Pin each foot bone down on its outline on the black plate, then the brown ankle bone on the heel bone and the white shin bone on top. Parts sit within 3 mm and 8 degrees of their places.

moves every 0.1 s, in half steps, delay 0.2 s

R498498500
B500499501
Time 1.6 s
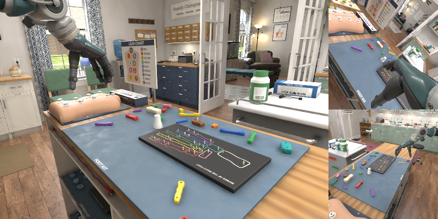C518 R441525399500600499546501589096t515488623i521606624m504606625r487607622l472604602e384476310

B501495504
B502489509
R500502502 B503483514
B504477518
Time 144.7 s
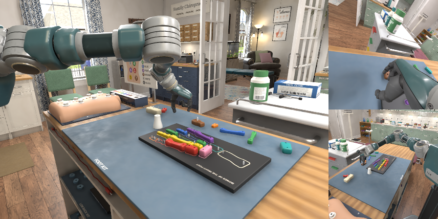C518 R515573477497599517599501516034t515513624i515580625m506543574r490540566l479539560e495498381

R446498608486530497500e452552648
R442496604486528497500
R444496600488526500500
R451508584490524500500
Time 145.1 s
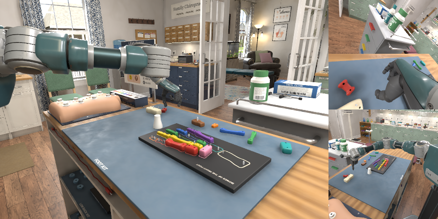C518 R505573501500600507600500493034t515513624i515580625m506543574r490540566l479539560e489512412

R460516565494518500500
R475520535496510500500
R490518512
R498510500
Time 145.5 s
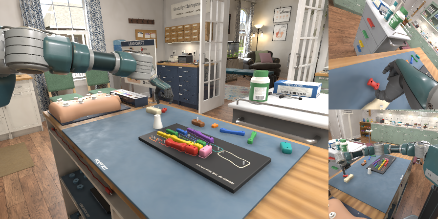C518 R495576519500600500597500478034t515513624i515580625m506543574r490540566l479539560e473517439

R498502498
hold
hold
hold
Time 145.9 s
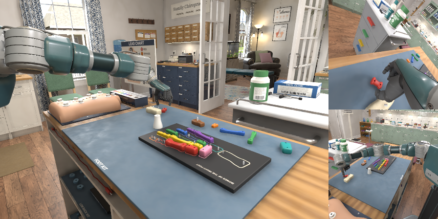C518 R495578519500600499597500477034t515513624i515580625m506543574r490540566l479539560e470519441

hold
R498498494
R498498494500502500500
hold
hold
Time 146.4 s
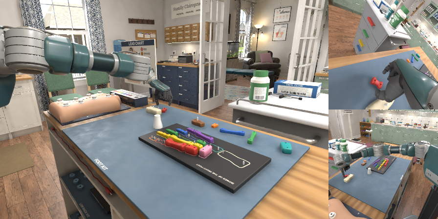C518 R495578519500600499597499477034t515513624i515580625m506543574r490540566l479539560e470519441

hold
hold
hold
R498510496t500505500i500495500
R498524496
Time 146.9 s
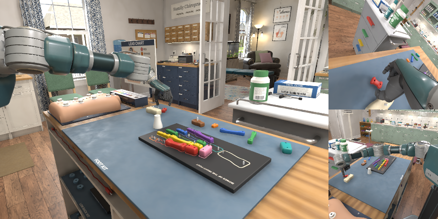C518 R495578519500600499597500476034t515513624i515580625m506543574r490540566l479539560e470519441

R498532496502500498500t500505500i500495500
R498532498t500504500i500495500
R498526498t500503500i500495500
R498514498t500503500i500495500
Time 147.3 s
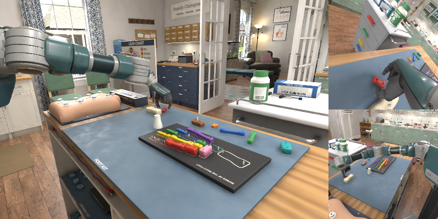C518 R495584519501600500597499476026t515518624i515575625m506543574r490540566l479539560e469521441

Rt500504500i500495500
R498500496i500495500
Rt500504500i500495500
Rt500504500i500495500
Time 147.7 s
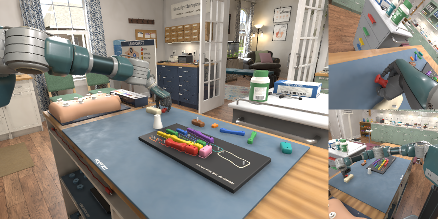C518 R495587519501600500597499476021t515521624i515570625m506543574r490540566l479539560e468523442

R496498498t500504500i500495500
Rt500504500i500494500
Rt500504500i501494500
Rt500499500i500497499
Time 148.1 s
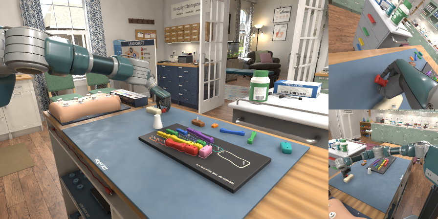C518 R495587519501600500597499476013t515526624i515565626m506543574r490540566l479539560e469523442

Rt500504499i501493498m500500499l500500499
Rt501510497i502489496m500500497r500500497l500500497
Rt501514496i502487496l501500497
Rm500500497r500500497
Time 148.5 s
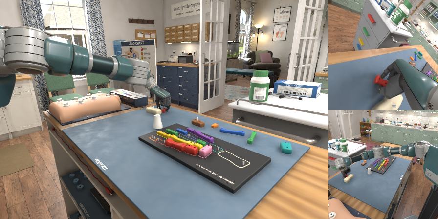C518 R495587519501600500597499476012t515526624i515563626m506544574r490540566l479539559e468523442

R498496498500498500500t501513497m500500497r500500497l501501498
R500484498m500500497l501500498
R500466498500494500500m500500497r500500497l500500498
R504446500500480500500m500500497r500500497l500500498e523470487
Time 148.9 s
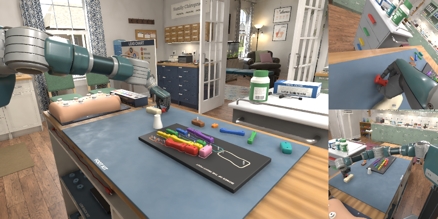C518 R495587519501600500597499477011t515527624i515562625m507544570r490540562l479540556e469523442

R510436504500464500500
R510446508500450500500m500500497r500501497l500501498
R506464510500442500500
R500482510500438500500m500500497l500501498
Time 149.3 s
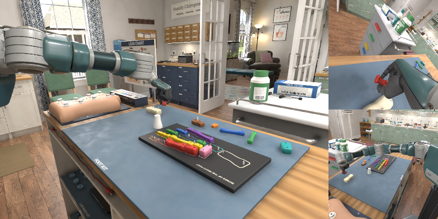C518 R496577520501600500600499492011t515527624i515562625m507544567r490540559l479540554e473517438

R496494506500438500500
R490498504502438500500m500501498r499501499l500501499
R484498501502438500500
R478498495502438502500
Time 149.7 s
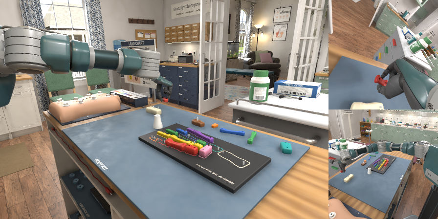C518 R497573522501600499591499541011t515527624i515562625m507544563r490541557l478541551e480515429

R474498491500438502500r500502499e524486459
R471498485500440500500
R467498481502440500500
R465500475502440502500
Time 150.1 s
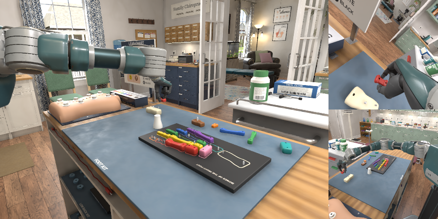C518 R492572522501600500562500578011t515527624i515562625m507545563r490543556l478542551e486513420

R465498469500440502500
R465498465500442500500
R464498459500444502500
R464498455500444502500
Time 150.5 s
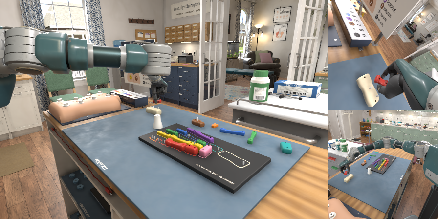C518 R485572516501600500522500598011t515527624i515562625m507545563r490543556l478542551e490511411

R466500449500444502500
R468500445500444502500
R470498439500444500500
R472498435498444500500
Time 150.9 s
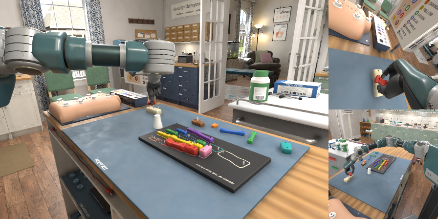C518 R478572507500600500480500598011t515527624i515562625m507545563r490543556l478542551e492509403

R475500429498444502500
R477500425498444502500
R481500419498442502500
R487498413498442502500
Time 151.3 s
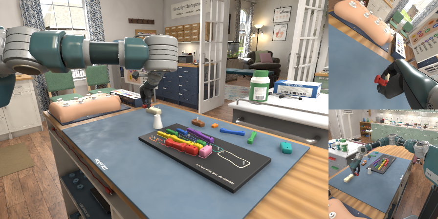C518 R472572493500600500442500582011t515527624i515562625m507545563r490543556l478542551e494506395

R491500410498440502500
R496500406498438500500
R502500402498438500500
R510500398498438502500
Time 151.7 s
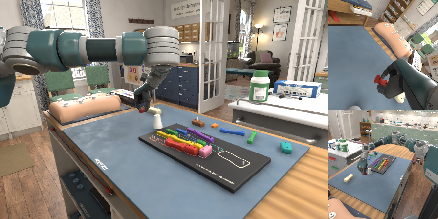C518 R470573474500600500413500549011t515527624i515562625m507545563r490543556l478542551e495502388

R516500399498438502500
R524500399498438500500
R530500397496438500500
R538500399496436500500e497486470
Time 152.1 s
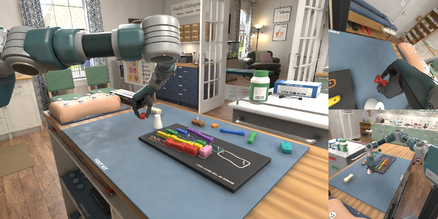C518 R473572453500600501400500505011t515527624i515562625m507545563r490543556l478542551e495497380

R544500402498436500500e497490474
R550500406498438498500
R553502410496440498500
R551510424496446498500
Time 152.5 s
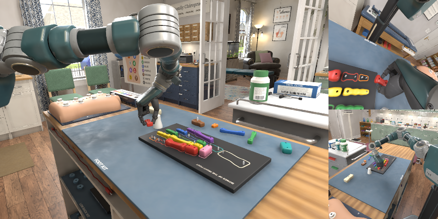C518 R481572432500600501409500460011t515527624i515562625m507545563r490543556l478542551e494493373

R544520442496454498500
R527524463498472498500
R513522482498488500500
R504514492498496500500
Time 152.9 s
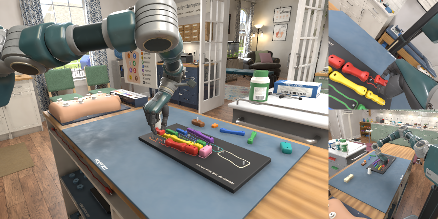C518 R491575418501600500429500429011t515527624i515562625m507545563r490543556l478542551e493489368

R500504498498498498500t502513497
hold
hold
hold
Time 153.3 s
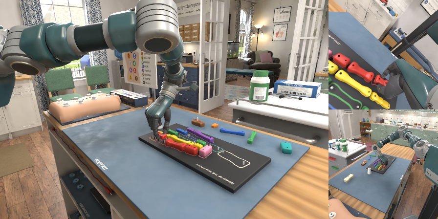C518 R492578417501600499432500427011t515527624i515562625m507545563r490543556l478542551e493490369

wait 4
R498500502
hold
hold
hold
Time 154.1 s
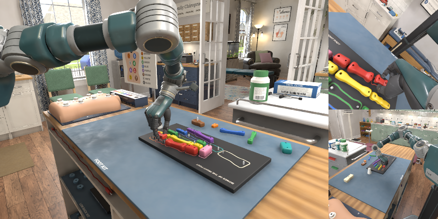C518 R492578417501600499432500427011t516528624i515563625m507545563r490543556l478542551e493490369

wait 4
R498500498498498502500
R498502498498496502500
hold
R498504500
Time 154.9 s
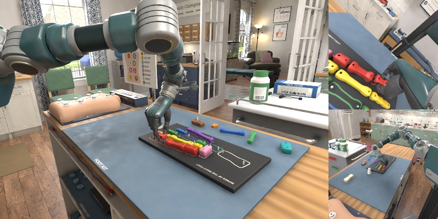C518 R492578417501600498432499426011t516528624i515563625m507545563r490543556l478542551e493490370

R496506498
R498508498
R498508500
R498508500
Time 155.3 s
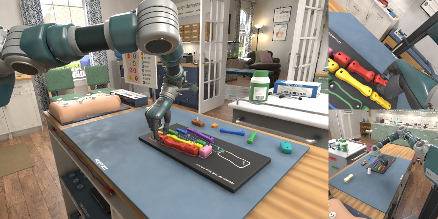C518 R492580417500600498433498426011t516528624i515563625m507545563r490543556l478542551e493491371

R498508500
R498506498
hold
R498500498
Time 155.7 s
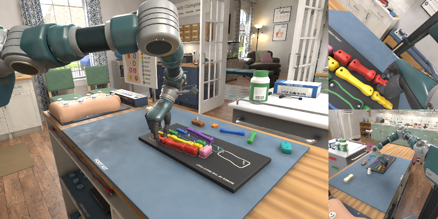C518 R492582417500600498433499426011t516528624i515563625m507545563r490543556l478542551e493491371

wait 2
R498500500t500507499i501494499
Rt500501500i500499500
Rt500499500i500501500
R498496498t500498500i500501500
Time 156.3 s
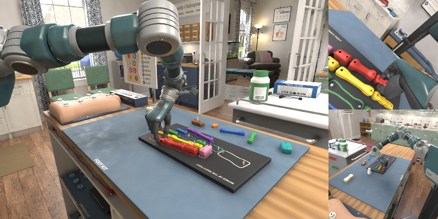C518 R492582417500600498433499426012t516527624i515563626m507545563r490543556l478542551e493491372

R498482498t500498500i500502500
R496466498t500497500i500502500
R496450498i500503500
R496438498t500499500i500503500m500499505r500499502l500500502
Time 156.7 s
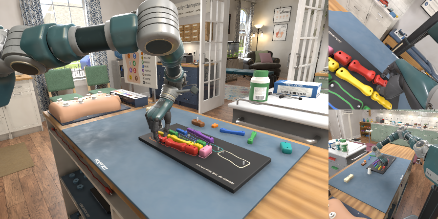C518 R493581417500600498433498426015t516525624i515565626m507545563r490543556l478542551e493491371

R498444498m500498507r500498506l500499503
R498460500t500501500m500499509r500498504
R498480500m500498504r500499507l501498505
R498494500m499499503r500499505
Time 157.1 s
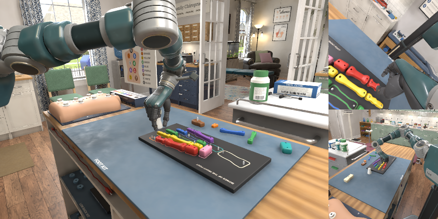C518 R492569416500600498433499426018t515523624i515568626m507544567r490542558l478541553e492488367

R498498500m499500502r500499505l500500503
Rr500500502l500500502
Rr500500501 B499499500
Rm500501501 B495495500
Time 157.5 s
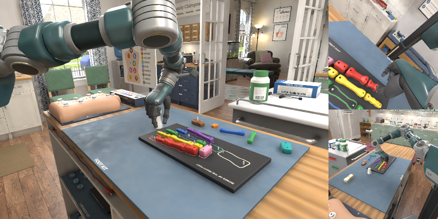C518 R492566417500600498433499426016t516524624i515569626m506542572r490540565l478540558e492487366

Rm500501501 B486487501
Rm500501501l501499501 B476478502
B468470503
B462464503
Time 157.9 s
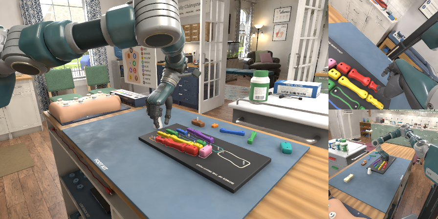C518 R494566415501600497433498426017t516524624i515569626m506543573r490540566l478540559e494487364

B458460504
B457460504
B459462504
B464466503
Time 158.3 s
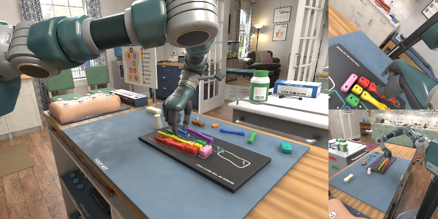C518 R511566397500600498434499425017t516524624i515569626m506543574r490540566l479539560e509487349

B471472503
B479480502
B488489501
hold
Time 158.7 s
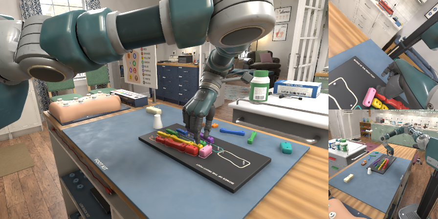C518 R525566383500600498435499424017t516524624i515569626m506543574r490540566l479539560e524487334

hold
hold
hold
hold
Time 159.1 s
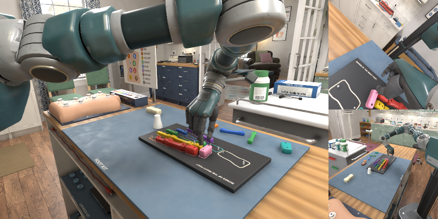C518 R526566382500600498435499424017t516524624i515569626m506543574r490540566l479539560e527487331

hold
hold
hold
hold
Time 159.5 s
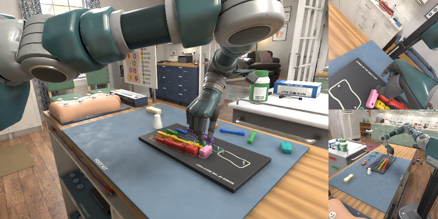C518 R526566382500600498435499424017t516524624i515569626m506543574r490540566l479539560e527487331

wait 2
R498498498t500496500i500505500
R498496500t500490500i500510500
R498494500500502500500t500485500i500515500
R496494500500506500500t500484500i500515499
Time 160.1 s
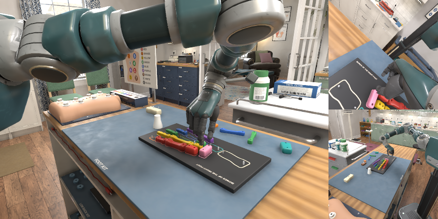C518 R526566382500600498435499424020t515522624i515572626m506544574r490540566l479539560e527487331

R496496502500518500500
R494498506500534500500
R496498512500548500500
R499498518500558500500
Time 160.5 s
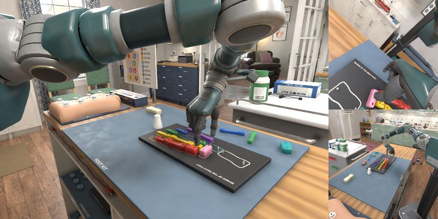C518 R526565383500600498428498431045t515506625i515588625m506544574r490540566l479539560e527487331

R503498522500564500500
R507498526500564500500
R515498531500564500500
R523498533502564500500
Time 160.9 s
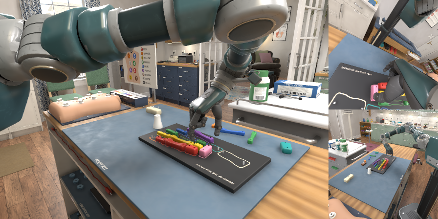C518 R526565387499600497405499469047t516504624i515589625m506544574r490540566l479539560e526486329

R531500533502564498500
R535498535500562498500
R543498536500562500500
R549498534502564500500
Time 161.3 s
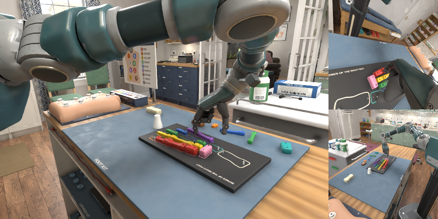C518 R532565394499600498401500517047t516504624i515589625m506544574r490540566l479539560e525485327

R557498532502564498500
R565498528500564498500
R571500525500562498500
R575500521500562498500e502512502
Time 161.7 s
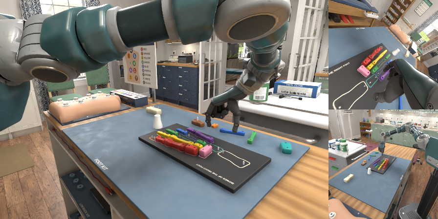C518 R544565401499600499420500561047t516504624i515589625m506544574r490540566l479539560e525485327

R579500515500564498500e502518498
R586498511500564498500e504518504
R590498503500564496500e504514506
R592500497498564496500e504512510
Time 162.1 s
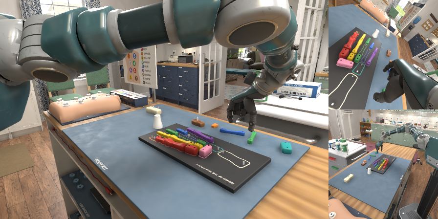C518 R562565405499600499458501591047t516504624i515589625m506544574r490540566l479539560e526487327

R592500491498562498500
R593506485500562498500
R589526479500558496500
R575544479498550496500e509530530
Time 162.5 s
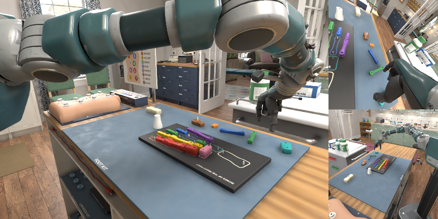C518 R583566404499600499504501600047t516504624i515589625m506544574r490540566l479539560e526489329

R549548486498534498500
R524538491500518498500
R506520496
hold
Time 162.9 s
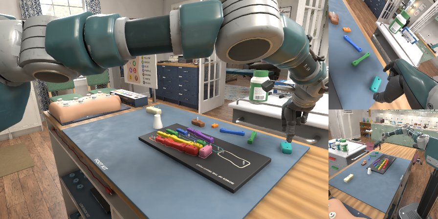C518 R597574400500600499536501593047t516504624i515589625m506544574r490540566l479539560e528493333

R494500500
hold
hold
hold
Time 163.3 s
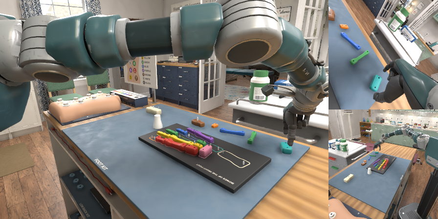C518 R598576400501600499537501593047t516504624i515589625m506544574r490540566l479539560e528494334

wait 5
R494496500
hold
hold
hold
hold
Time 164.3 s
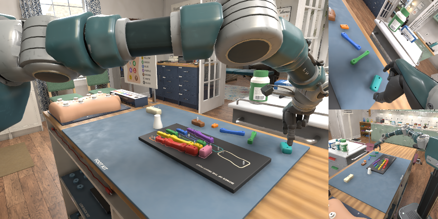C518 R598576400501600499537501593047t516504624i515589625m506544574r490540566l479539560e528494334

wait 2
R498510500t500505500i500493500
R498524500e503524514
R498532500498502500500i500494500e505530516
R498532500t500504500i500494500e505526520
R496524500500500500500t500504500e505520518
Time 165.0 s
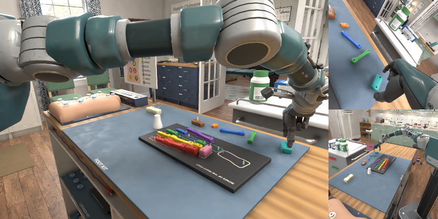C518 R598579400501600498537501593041t515508624i515583625m506544574r490540566l479539560e528496335

R496512500i500495500e504514512
Rt500503500i499500500
R494500498t500504500i500501500
Rt500501500i500498500
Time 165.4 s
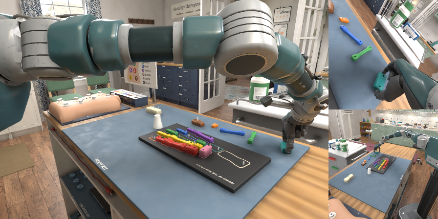C518 R598584400501600498537501593034t515512624i515578625m506544574r490540566l479539560e529500337

Rt500506500i501492500m500500499r500500499l500501499
Rt500510499i501487499m500500497r500500497l500500497
Rt500512498i501487498l501500497
Rt501514498i501486498m500500497r500500497l501500497
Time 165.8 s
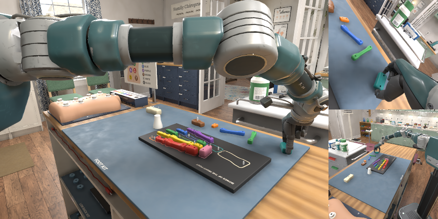C518 R598585400501600498537501593032t515514625i515577625m506544573r490540566l479539559e529500337

Rm500500497r500500497l501501497
R496494500m500500497
R494482500500502500500m500500497r500500497l500500498
R494464500500504500500m500500497r500500497l500500498
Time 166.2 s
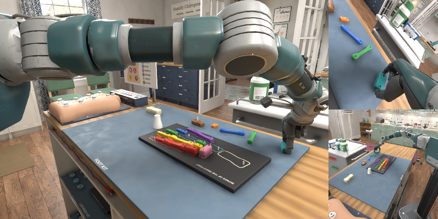C518 R598585400501600498537501593031t515514624i515576625m506544570r490540562l479539556e529500337

R492446504500512500500
R490438508498522500500m500500497r500501498l500501498
R488452510498528500500
R486472511500532500500
